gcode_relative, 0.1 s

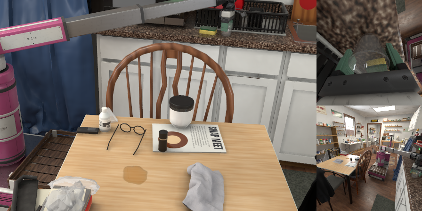R 1097 631 933, 0 0 -100, -28 -96 0, 70. Camera 1086 -1605 1533, -15 88 -46, 98 18 3

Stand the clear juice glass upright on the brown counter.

G91 G1 X0.0 Y0.0 Z0.0 A0.0 B0.0 C0.0 S59.5
